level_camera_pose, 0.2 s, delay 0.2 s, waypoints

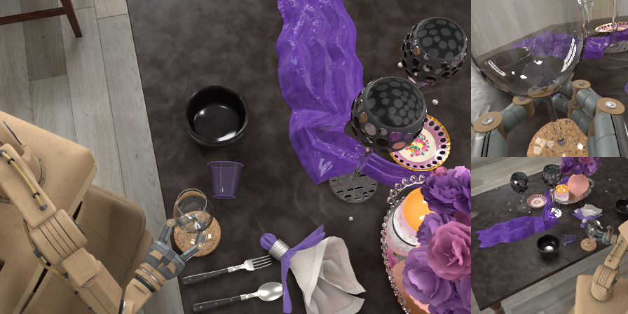R -57 1219 365, 60 5 80, 78 18 -60, 7, tips 0 -12 122, 10 11 123, -10 8 123. Camera 1316, 2 92 39, 100 -2 0
R486805341560505580578518440007t500500500i500500500m500500500

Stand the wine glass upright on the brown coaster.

R486807341560506580578518440000t500505498i500496500m500495498
